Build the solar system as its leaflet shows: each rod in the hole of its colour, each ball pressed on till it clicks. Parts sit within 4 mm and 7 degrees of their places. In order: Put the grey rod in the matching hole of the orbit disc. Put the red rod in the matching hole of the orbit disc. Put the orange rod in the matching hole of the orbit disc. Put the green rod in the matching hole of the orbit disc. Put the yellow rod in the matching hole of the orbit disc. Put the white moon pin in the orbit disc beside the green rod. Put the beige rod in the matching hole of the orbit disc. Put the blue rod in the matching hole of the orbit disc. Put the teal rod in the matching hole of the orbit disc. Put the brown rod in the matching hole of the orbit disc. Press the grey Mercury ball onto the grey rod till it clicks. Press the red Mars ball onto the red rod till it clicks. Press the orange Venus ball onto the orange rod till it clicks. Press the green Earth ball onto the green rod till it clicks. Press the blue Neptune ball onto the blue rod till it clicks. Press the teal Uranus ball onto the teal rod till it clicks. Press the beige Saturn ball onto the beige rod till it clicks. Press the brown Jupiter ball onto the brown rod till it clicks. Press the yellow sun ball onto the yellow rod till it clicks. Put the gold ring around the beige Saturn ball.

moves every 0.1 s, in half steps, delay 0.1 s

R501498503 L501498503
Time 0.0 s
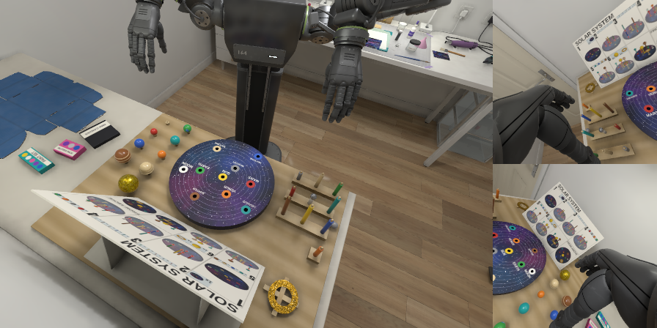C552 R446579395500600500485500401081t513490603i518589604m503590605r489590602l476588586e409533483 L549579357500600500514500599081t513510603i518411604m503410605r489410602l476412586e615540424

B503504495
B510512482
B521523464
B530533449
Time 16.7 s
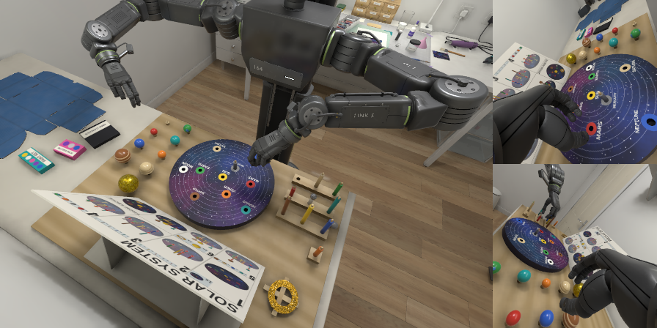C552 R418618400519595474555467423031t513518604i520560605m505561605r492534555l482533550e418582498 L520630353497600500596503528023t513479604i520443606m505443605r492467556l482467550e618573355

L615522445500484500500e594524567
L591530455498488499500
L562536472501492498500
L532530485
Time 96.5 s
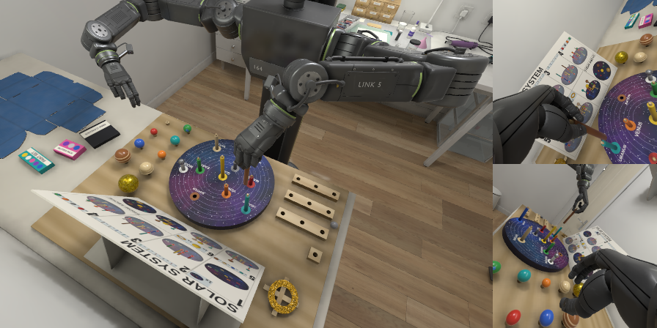C552 R418618400519595474556468423031t513518604i520560605m505561605r492534555l482533550e418582498 L503601332499600500583501555004t513469605i519453605m503452606r492467556l482467550e598557352

L378526522499510502500e381508494
L382534522498510504500e386516499
L395548519498508504500
L425570515498506504500
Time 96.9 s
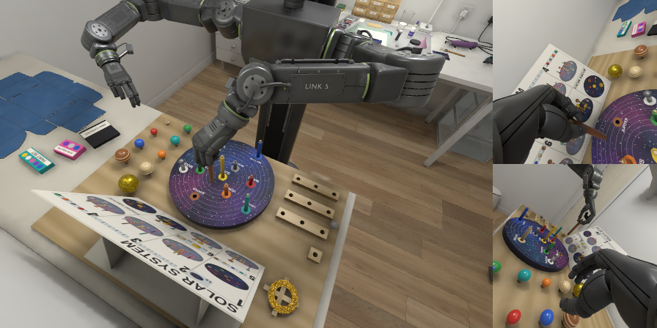C552 R418618400519595474555468423031t513518604i520560605m505561605r492534555l482533550e418582498 L481605335499600500587501550004t513469605i519453605m503452606r492467556l482467550e578557351

L454588510499504502500
L479590505
L495576502e484536496
L502548501
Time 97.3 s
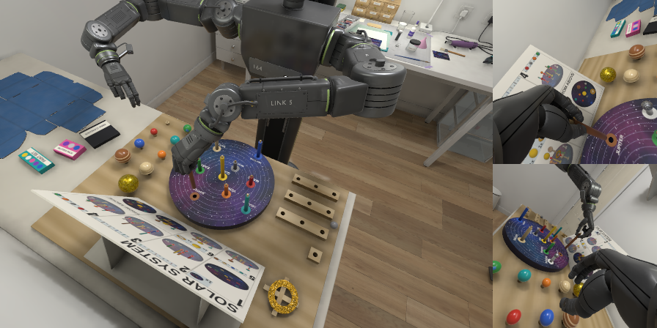C552 R418618400519595474555468423031t513518604i520560605m505561605r492534555l482533550e418582498 L470618337499600500588501547004t513469605i519453605m503452606r492467556l482467550e567565350

L504522502
hold
hold
hold
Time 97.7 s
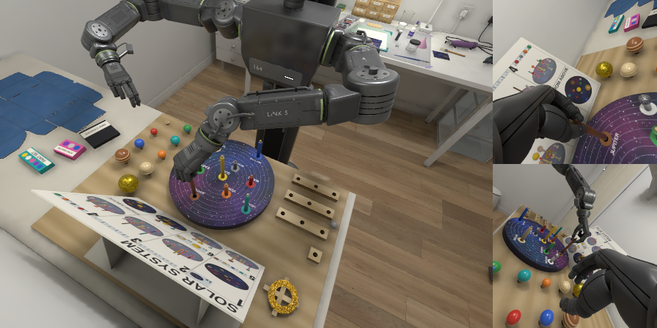C552 R418618400519595474555467423031t513518604i520560605m505561605r492534555l482533550e418582498 L470625338499600500588502547004t513469605i519453605m503452606r492467556l482467550e566567350

hold
hold
hold
L504498500
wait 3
L503508499
L502516496
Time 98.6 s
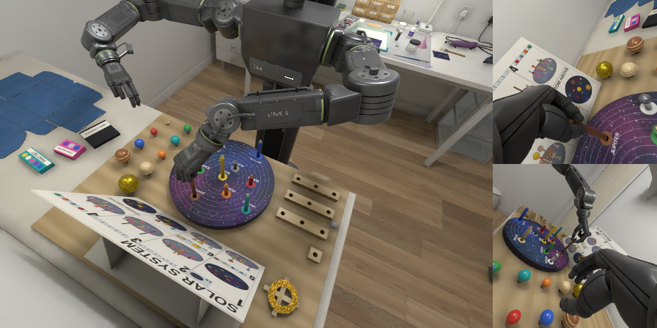C552 R418618400519595474555467423031t513518604i520560605m505561605r492534555l482533550e418582498 L470625337498600499588502547004t513469605i519453605m503452606r492467556l482467550e566567350

L502518496
L501516498
L503518504
L503520506
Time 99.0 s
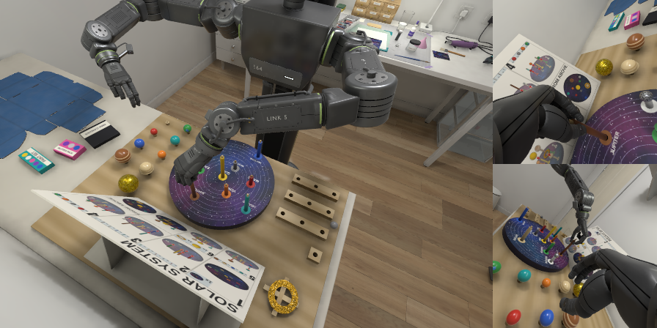C552 R418618400519595474555467423031t513518604i520560605m505561605r492534555l482533550e418582498 L470628337498600499588502547004t513469605i519453605m503452606r492467556l482467550e566569350

L503522506
L503520504
hold
L502506501
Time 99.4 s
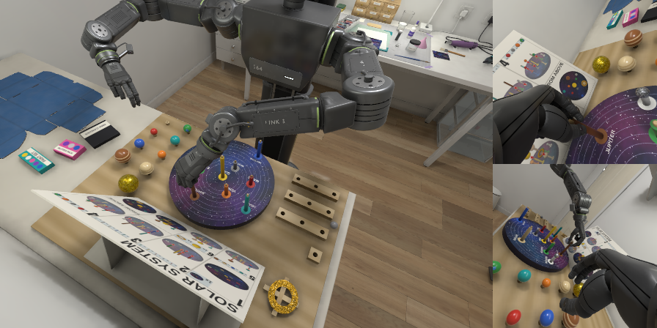C552 R418618400519595474555467423031t513518604i520560605m505561605r492534555l482533550e418582498 L470631337498600499588502547004t513469605i519453605m503452606r492467556l482467550e565571349

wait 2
L504500502t499500500i500500501m500500499
Lt500501500i500500501m500501500
Li500499500m500499500
Lt500501500i500498499m500499500
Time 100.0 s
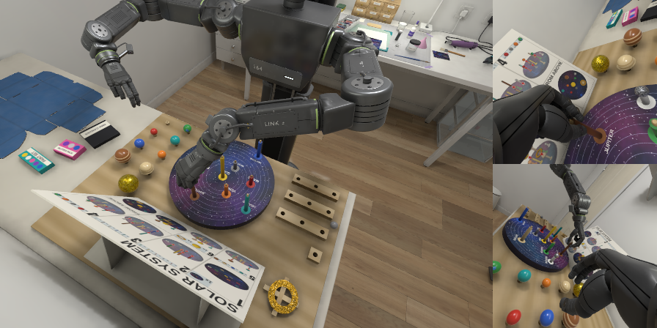C552 R418618400519595474555467423031t513518604i520560605m505561605r492534555l482533550e418582498 L470632337498600499588502547006t513470605i519452606m503451606r492467556l482467550e565571349

Lt500502500i500497499m500497500
Lt500503500i500497500m500497500
Lt500509499i500491500m500492499
Lt499511499i501488501m501490499
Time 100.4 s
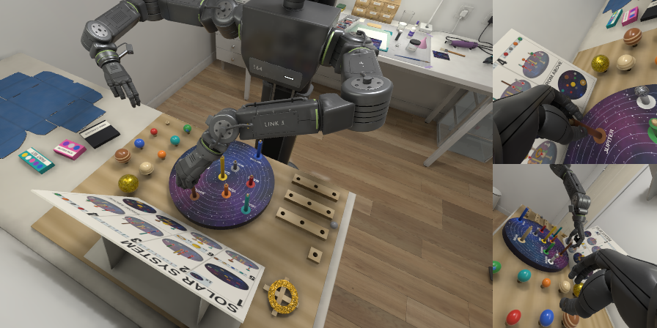C552 R418618400519595474555467423031t513518604i520560605m505561605r492534555l482533550e418582498 L470632337498600499588502547012t513473605i519449605m503448606r492467556l482467550e565571349

Lt499508499i501491500m502492499
Li501497501m502496500
Lt500501500
hold
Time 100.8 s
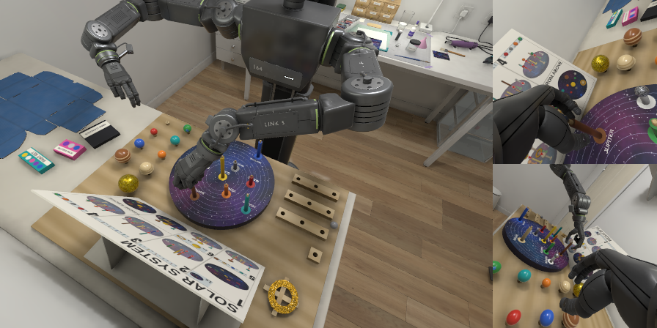C552 R418618400519595474555467423031t513518604i520560605m505561605r492534555l482533550e418582498 L470632337498600499588502547030t512482604i520439605m505439605r492467556l482467550e565571349

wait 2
L502486501i500499500
L502464501
L504438502e504466505
L504416502e505456507
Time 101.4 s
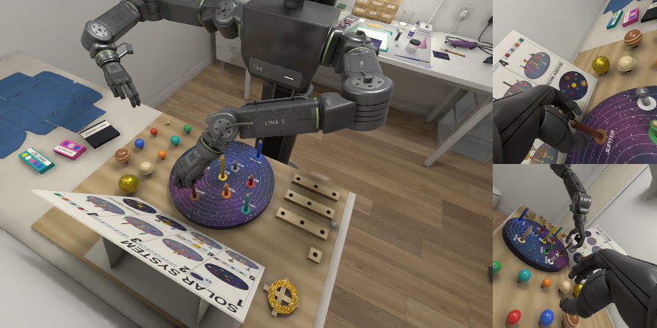C552 R418618400519595474555467423031t513518604i520560605m505561605r492534555l482533550e418582498 L470630337498600500588502547030t513482605i520439606m505439605r492467556l482467550e565570349

L524416497500504500500e523458503
L559434490500512500500
L594464484500518500500
L617494480500522500500
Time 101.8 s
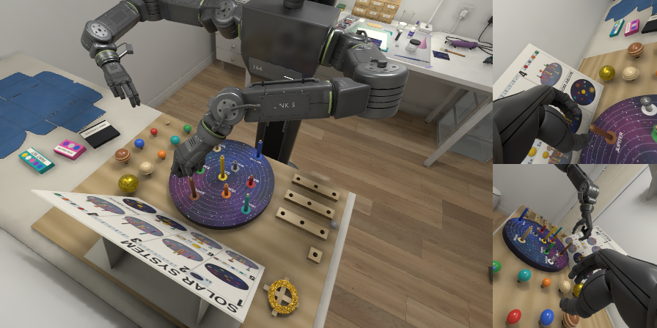C552 R418618400519595474555467423031t513518604i520560605m505561605r492534555l482533550e418582498 L473617337498600499589502545030t513482605i520439606m505439605r492467556l482467550e570563350

L625514477500524500500e616520493
L627526476501526498500e619526501
L628528479501526498500e615530508
L628528479501526498500e612534516
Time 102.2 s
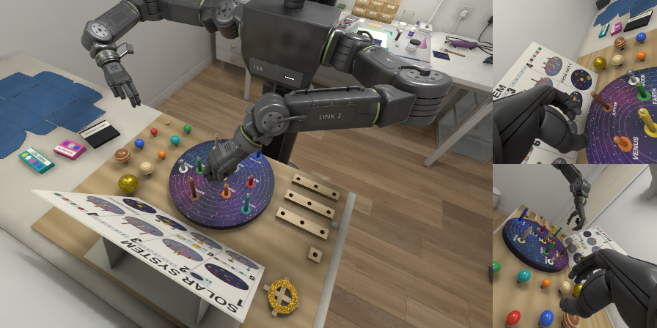C552 R418618400519595474555467423031t513518604i520560605m505561605r492534555l482533550e418582498 L493618333498600499595502532030t513482605i520439606m505439605r492467556l482467550e591566348

L629528477501526498500
L629530477501526498500
L629530477501526498500
L629528477501526498500
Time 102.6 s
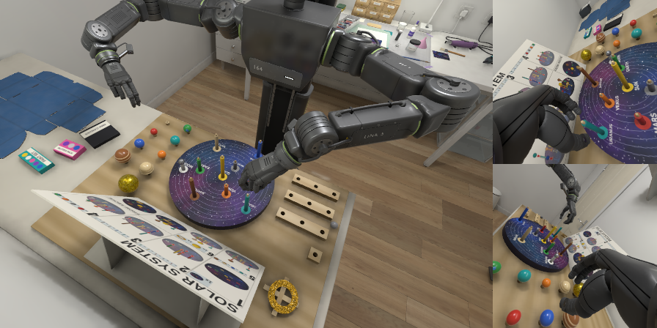C552 R418618400519595474555467423031t513518604i520560605m505561605r492534555l482533550e418583498 L515622329498600499598502517030t513482605i520439606m505439605r492467556l482467550e611572352

L629528477501526498500
L629528477501526498500e569522541
L629530477501526498500
L627528478501526498500
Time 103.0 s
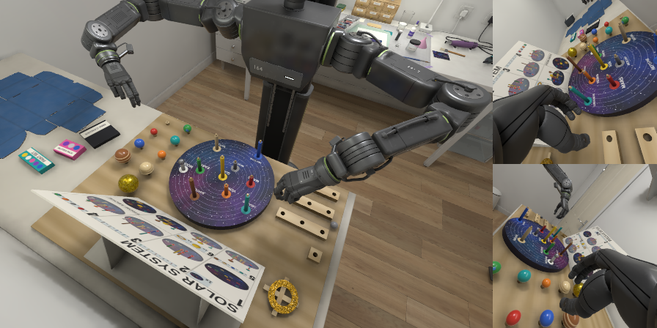C552 R418618400519595474555467423031t513518604i520560605m505561605r492534555l482533550e418583498 L537627325498600499600502502030t513482605i520439606m505439605r492467556l482467550e626578359

L627530478501524498500
L627534478501524498500
L614548481499522497500
L594566484499520497500
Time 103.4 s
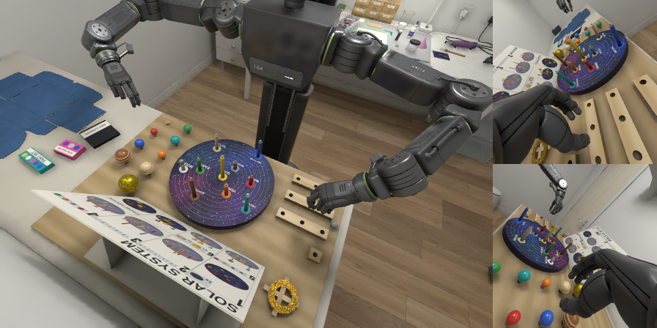C552 R418618400519595474555467423031t513518604i520560605m505561605r492534555l482533550e418582498 L559632321499600500599501487030t513482605i520439606m505439605r492467556l482467550e635581366

L565578489499514497500
L537578494
L516560499
L505534503
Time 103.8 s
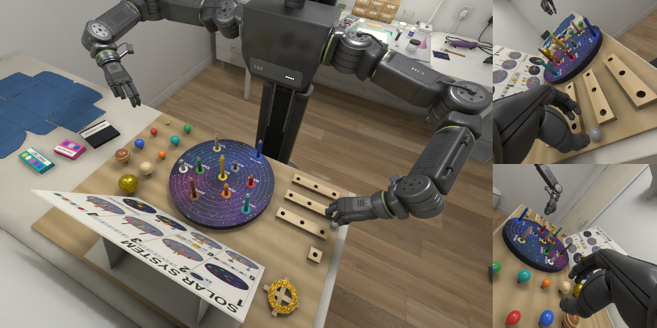C552 R419618400519595474555468423031t513518604i520560605m505561605r492534555l482533550e418583498 L572645318499600500597501477030t513482605i520439606m505439605r492467556l482467550e637584368

hold
hold
hold
hold
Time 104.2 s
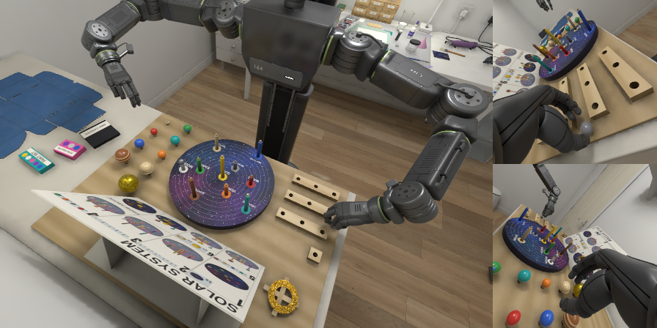C552 R418618400519595474555468423031t513518604i520560605m505561605r492534555l482533550e418582498 L573649318500600500597500477030t513482605i520439606m505439605r492467556l482467550e637585368

hold
L499498502
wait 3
L499512502
L498522504
L501528503e491502491
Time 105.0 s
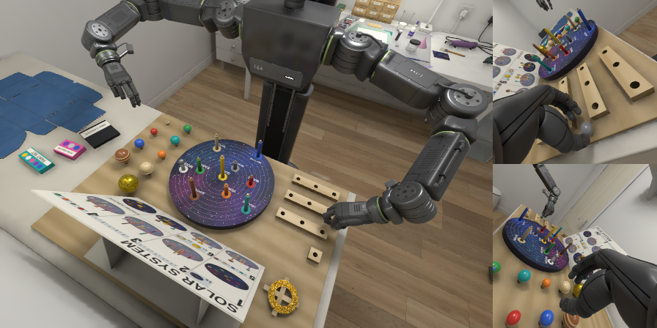C552 R418618400519595474555468423031t513518604i520560605m505561605r492534555l482533550e418582498 L572650318500600500597500477030t513482605i520439606m505439605r492467556l482467550e637586368

L501524503500500500500
L502516501
hold
hold
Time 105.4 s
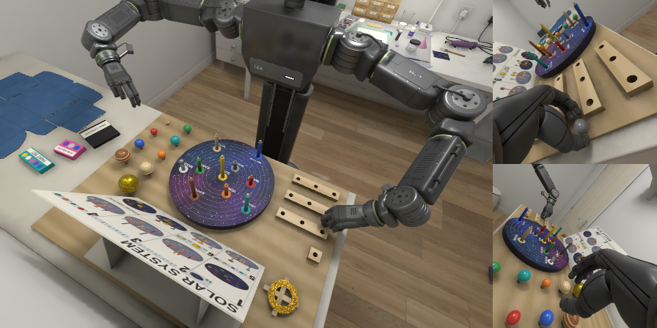C552 R418618400519595474555468423031t513518604i520560605m505561605r492534555l482533550e418582498 L572654319500600500597500477030t513482605i520439606m505439605r492467556l482467550e636586367

hold
Lt501493500i498504500m498504500
Lt501492500i498503500m498503501
Lt501492500i499503500m499503501
Li500503500m500504500
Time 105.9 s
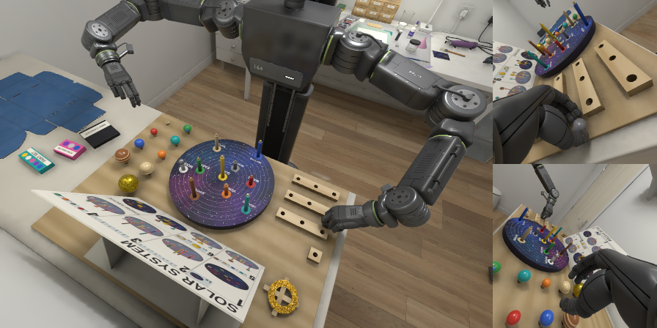C552 R418618400519595474555468423031t513518604i520560605m505561605r492534555l482533550e418582498 L572654319500600500597500477022t513476605i518442606m503442606r492467556l482467550e635586367

Li500503500m500504500
Li500504500m500505499
Lt500498500i499504500m500505499
Lt500496499m500505498
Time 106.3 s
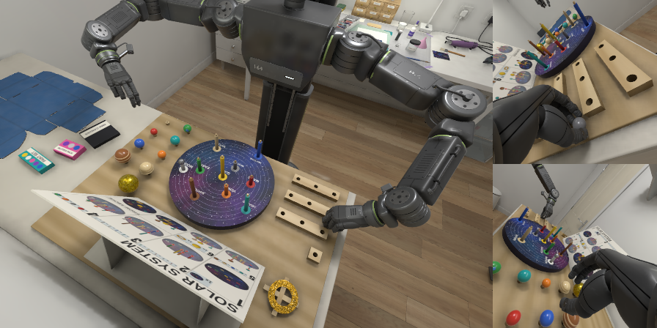C552 R418618400519595474555468423031t513518604i520560605m505561605r492534555l482533550e418582498 L572654319500600500597500477017t514474605i518445606m503446606r492467556l482467550e635586367

Lt500494499i499505499
Lt499493498
Lt499493498m501503499
Lt499492498
